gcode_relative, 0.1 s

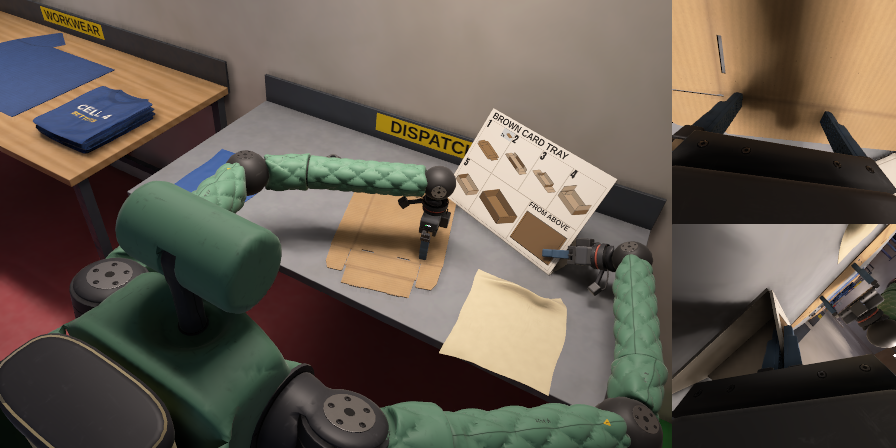R 962 -353 45, 8 89 -45, -81 32 49, 3. L 848 -54 16, 0 0 -100, 98 21 0, 110. Base. Camera -247 -439 1054, 64 41 -65, 55 -83 2

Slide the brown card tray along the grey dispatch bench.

T1 G91 G1 X-0.3 Y0.4 Z-0.2 A0.1 B0.1 C-0.3 S0.0
T2 G91 G1 X0.2 Y-1.0 Z-0.1 A-0.2 B0.0 C0.2 S110.0
